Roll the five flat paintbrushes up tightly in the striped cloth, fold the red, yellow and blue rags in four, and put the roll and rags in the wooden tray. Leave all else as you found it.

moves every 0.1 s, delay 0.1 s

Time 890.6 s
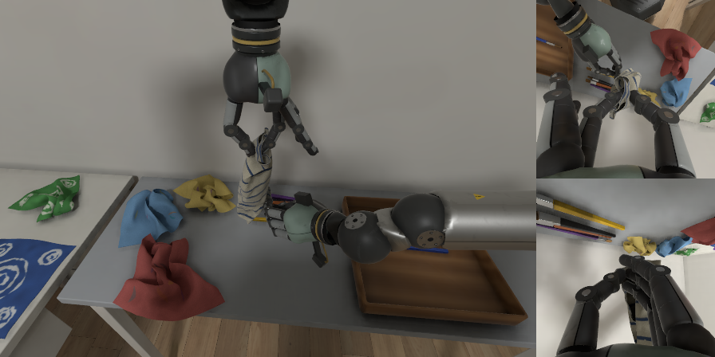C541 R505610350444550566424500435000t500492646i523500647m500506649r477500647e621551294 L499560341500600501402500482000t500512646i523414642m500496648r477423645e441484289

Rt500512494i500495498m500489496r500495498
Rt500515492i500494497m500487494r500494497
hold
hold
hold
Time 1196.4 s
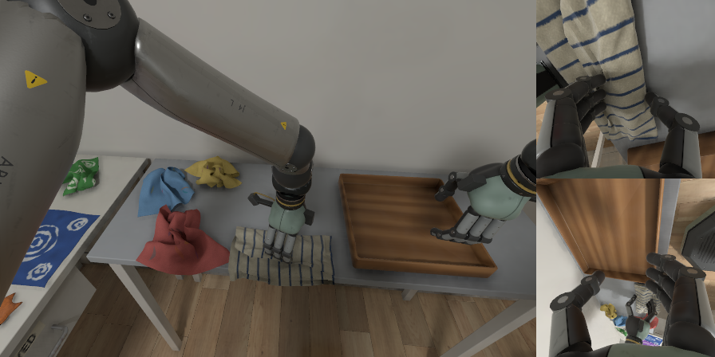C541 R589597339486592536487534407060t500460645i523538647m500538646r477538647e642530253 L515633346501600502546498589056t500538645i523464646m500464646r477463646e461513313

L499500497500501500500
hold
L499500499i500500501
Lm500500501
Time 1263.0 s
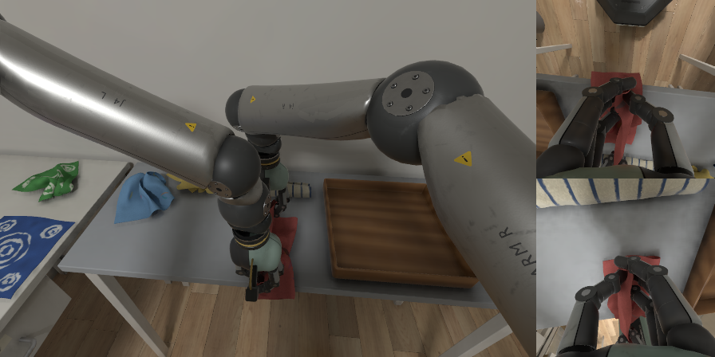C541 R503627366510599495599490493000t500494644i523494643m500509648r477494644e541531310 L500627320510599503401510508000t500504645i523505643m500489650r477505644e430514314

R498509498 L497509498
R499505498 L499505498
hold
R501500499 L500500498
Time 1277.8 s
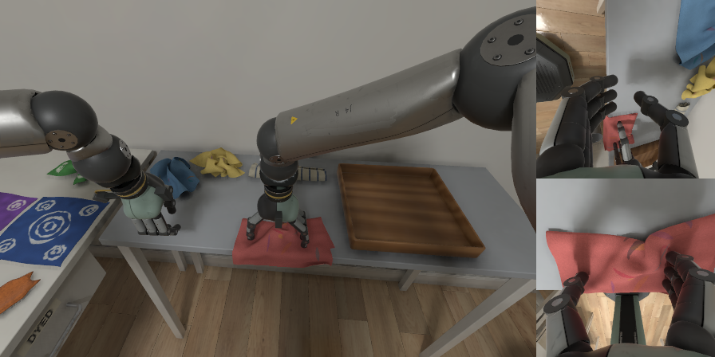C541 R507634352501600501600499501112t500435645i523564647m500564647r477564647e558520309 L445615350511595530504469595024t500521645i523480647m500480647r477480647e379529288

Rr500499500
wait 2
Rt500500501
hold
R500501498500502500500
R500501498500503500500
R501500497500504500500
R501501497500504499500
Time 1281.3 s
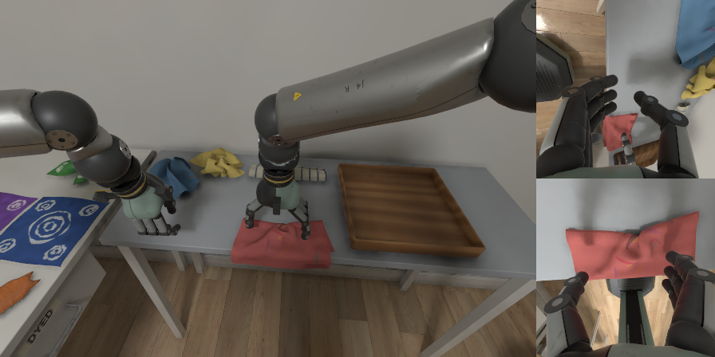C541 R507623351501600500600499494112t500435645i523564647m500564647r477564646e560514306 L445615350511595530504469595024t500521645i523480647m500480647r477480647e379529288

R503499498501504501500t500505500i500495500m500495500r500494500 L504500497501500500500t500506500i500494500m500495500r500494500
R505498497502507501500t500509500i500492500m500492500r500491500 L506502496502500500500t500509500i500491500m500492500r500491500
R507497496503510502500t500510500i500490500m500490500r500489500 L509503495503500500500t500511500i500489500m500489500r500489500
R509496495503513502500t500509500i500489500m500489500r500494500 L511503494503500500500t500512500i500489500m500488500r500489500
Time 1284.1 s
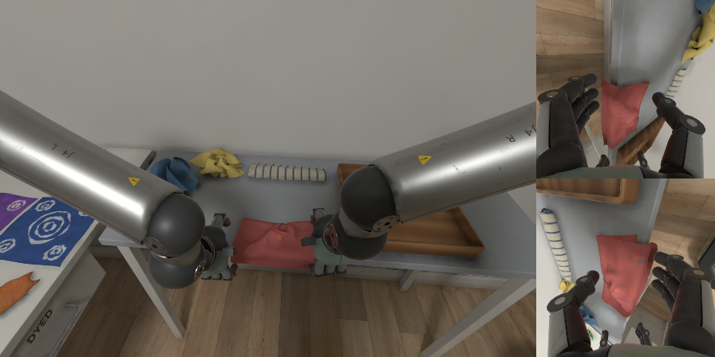C541 R530624338495584554512554417079t500451645i523548647m500547647r477548647e593517302 L479627340511576564500435576079t500549645i523452647m500452647r477452647e416528316

R506509491511510505500 L513503496505500499500e537500509
R506508492510510505500 L512503496504500499500e536498506
R504507493509508504500 L510502497504500500500e534496504
R503505495506506503500 L506501498e526495500
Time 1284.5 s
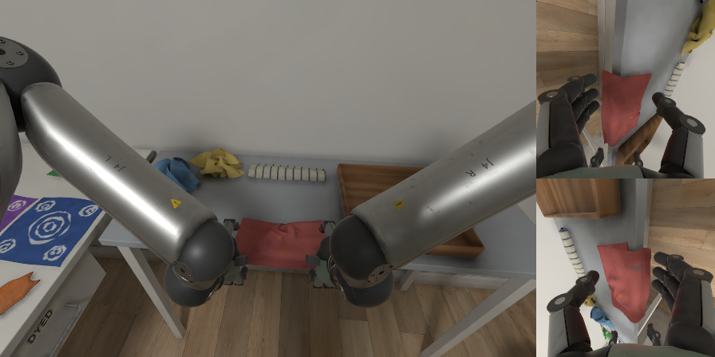C541 R533628336497574567495567426079t500451645i523548647m500547647r477548647e582521308 L484629338512571569499430572079t500549645i523452647m500452647r477452647e433527320

R502503497504504502500 L504500498e518494498
L502500498501499500500
hold
L500499499500500500500
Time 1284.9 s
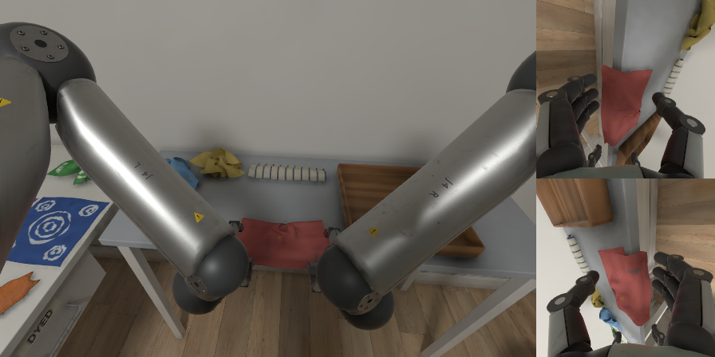C541 R534630334499569572488572431079t500451645i523548647m500547647r477548647e574523310 L487629338511569571499428570079t500549645i523452647m500452647r477452647e443525320

L500499499
hold
hold
hold
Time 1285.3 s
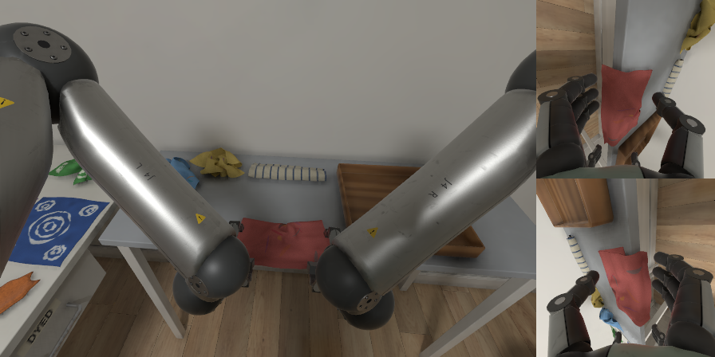C541 R534630335499569572488572431079t500451645i523548647m500547647r477548647e574523310 L487629338511569571499428570079t500549645i523452647m500452647r477452647e443525320

L499499498
R499499498
hold
hold
hold
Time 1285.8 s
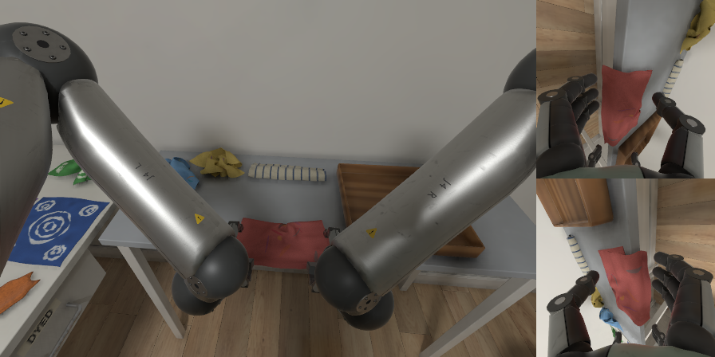C541 R534630334499569572488572431079t500451645i523548647m500547647r477548647e573523310 L486629338511569571499428570079t500549645i523452647m500452647r477452647e442525320

R499502499 L499502499
R498505500 L497506500
R497511502 L495511501
R496516504 L495515503
R498519508e502516505 L498518508
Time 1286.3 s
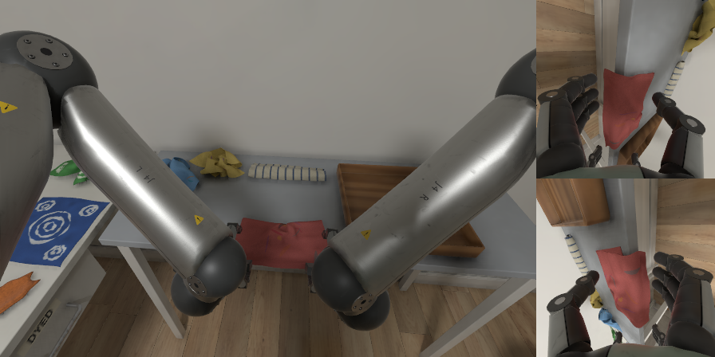C541 R533633335499569572489572431079t500451645i523548647m500547647r477548647e572526311 L485632339511569571499428570079t500549645i523452647m500452647r477452647e441528321

R500518513e511515503 L501518513e473524504
R502511517e525516501 L503512516e464525500
R502505517e533517498 L503505517e463521498
R501500512e527513497 L502501513e472514497
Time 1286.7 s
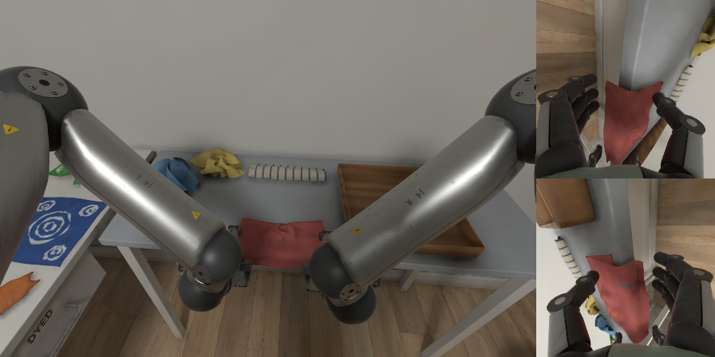C541 R533640341500569572489572431079t500451645i523548647m500547647r477548647e577533313 L485639344511569571499429570079t500549645i523452647m500452647r477452647e431537323

R501500507e518510498 L501500507e481510497
Re510506499
hold
L501499499
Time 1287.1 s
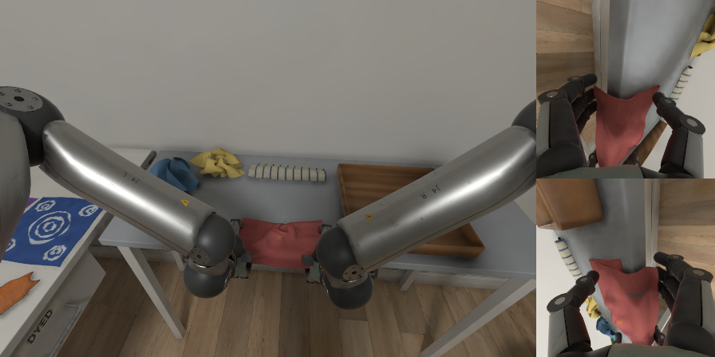C541 R533641345499569572489572431079t500451645i523548647m500547647r477548647e584537312 L485640349511569571499428570079t500549645i523452647m500452647r477452647e424542322

R500499499
hold
R500498499
R500497498 L500497498
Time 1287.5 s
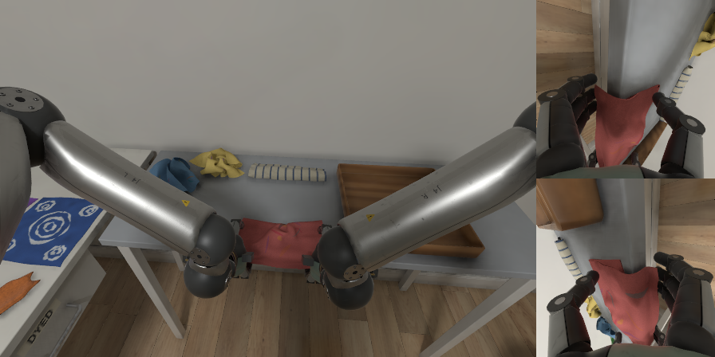C541 R533641345499569572488572431079t500451645i523548647m500547647r477548647e585537312 L485640349511569571499428570079t500549645i523452647m500452647r477452647e424542322

R500495498 L500495497
R499491497 L500491496500501499500
R499488495501500499500 L500488495
R499485494 L499485495
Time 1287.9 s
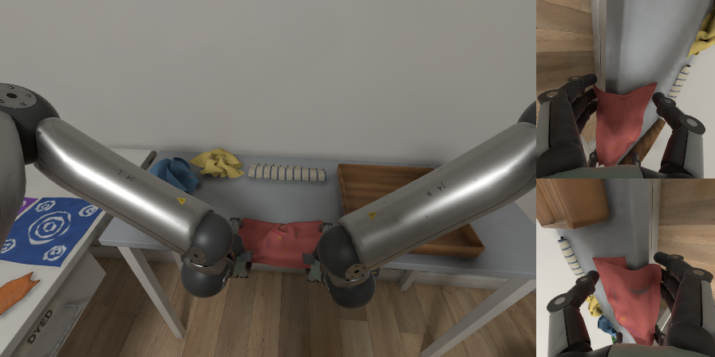C541 R533638345499569572488572431079t500451645i523548647m500547647r477548647e585535312 L485637348512569571499428570079t500549645i523452647m500452647r477452647e423541322

R500483494 L500483494
R500484495 L500484494
R500486495 L500486495
R500490496500500500500 L500490496
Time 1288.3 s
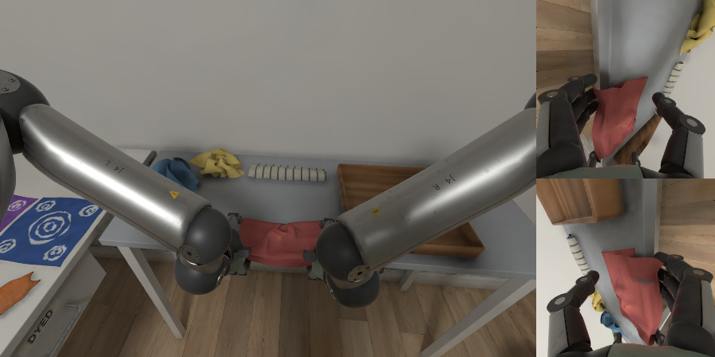C541 R533632343500569573489572432079t500451645i523548647m500547647r477548647e583531311 L484631346512569571499428570079t500549645i523452647m500452647r477452647e423536321

R500494497 L500494497
L501497498
hold
hold
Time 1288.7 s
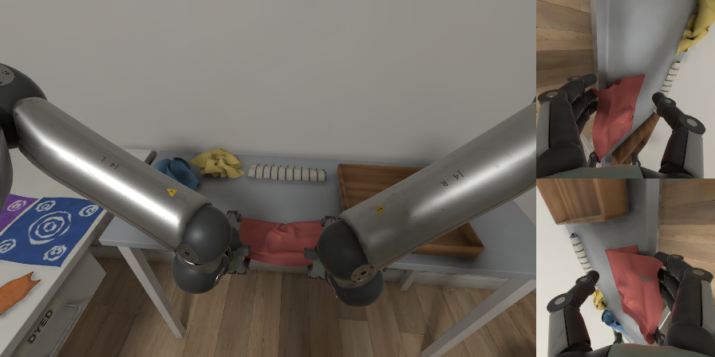C541 R533629342500569572489572431079t500451645i523548647m500547647r477548647e583529310 L485629345512569571499428570079t500549645i523452647m500452647r477452647e423534320

L500499499
Rt500501500i500498500m500499500r500498500 Lt500498500i500502500m500501500r500501500
R499500498t500505500i500495500m500495500r500495500 L500500498t500495500i500505500m500505500r500504500
R499501497r500495500
Ri500495500m500495500r500495500 L501501497i500505500m500505500r500505500
R500501497i500495500m500495500r500495500 L501501497i500505500m500505500r500505500
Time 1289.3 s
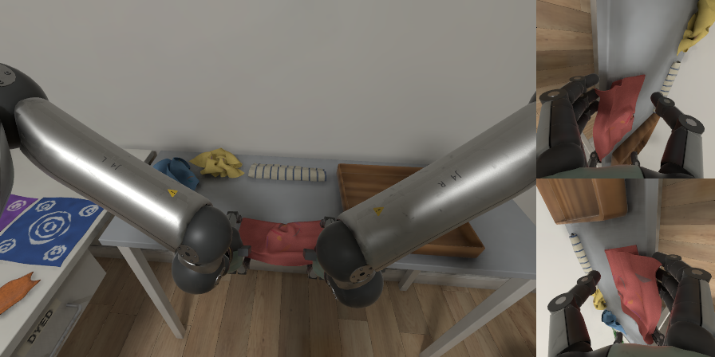C541 R533630342500569573489572432073t500454645i523544647m500544647r477544647e583529310 L485629345512569571499428570073t500546645i523456647m500456647r477455647e424534320

R500501497i500495500m500495500r500495500 L500501497t500498500i500505500m500505500r500505500
R499501497t500503500i500495500m500495500r500495500 L500501497t500496500i500505500m500505500r500505500
R499501497t500504500i500495500m500495500r500495500 L500501497t500495500i500505500m500505500r500505500
R500502497t500504500i500495500m500495500r500495500 L500501497t500495500i500505500m500505500r500505500
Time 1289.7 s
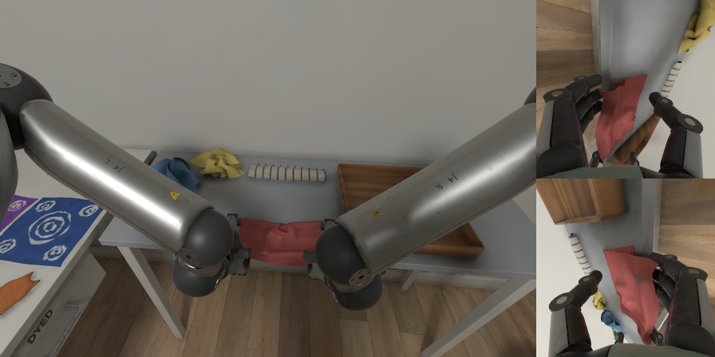C541 R533631341500569573489572432065t500456645i523539647m500539647r477539647e582529311 L485630344512569571499428570065t500544645i523461647m500461647r477460647e425534321

R500502497t500505500i500495500m500495500r500495500 L500501497t500495500i500505500m500505500r500505500
R499502497t500505500i500495500m500495500r500495500 L501501496t500495500i500505500m500505500r500505500
R499502496t500505500i500495500m500495500r500495500 L501502496t500495500i500505500m500505500r500505500
R500501496t500505500i500495500m500495500r500495500 L500502497t500495500i500505500m500505500r500505500
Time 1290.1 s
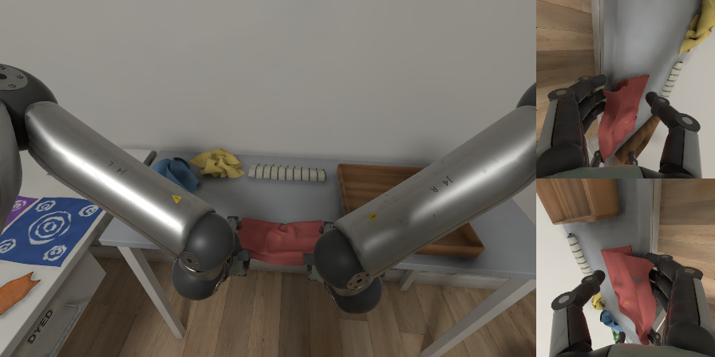C541 R533632340500569573489572432055t500461645i523533647m500533647r477533647e581530311 L485631344512569571499428570054t500538645i523467647m500467647r477466647e426535321

R500501497t500506500i500495500m500494500r500495500 L500502497t500495500i500505500m500506500r500505500
R500501497t500506500i500495500m500494500r500495500 L500501496t500495500i500505500m500506500r500506500
R500502497t500506500i500495500m500494500r500495500 L500501496t500495500i500505500m500506500r500506500
R499502496t500506500i500495500m500494500r500495500 L500501496t500495500i500505500m500506500r500506500
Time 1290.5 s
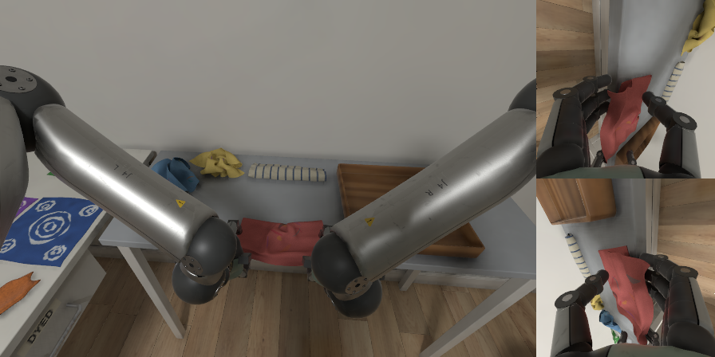C541 R533632339500569572489572432042t500467646i523527647m500527647r477527647e580531312 L485632343512569571499428570042t500533645i523473647m500473647r477472647e427536322

R499501496t500506500i500495500m500494500r500495500e495497500 L500502497t500495500i500505500m500506500r500506500
R499501497t500506500i500495500m500494500r500495500e493493499 L501502497t500495500i500505500m500506500r500506500e506500501
R499501497t500507500i500495500m500494500r500495500e492493499 L501501496t500495500i500505500m500506500r500506500e509496501
R500502496t500507500i500495500m500494500r500495500e492495500 L501501496t500495500i500505500m500506500r500506500e509494500
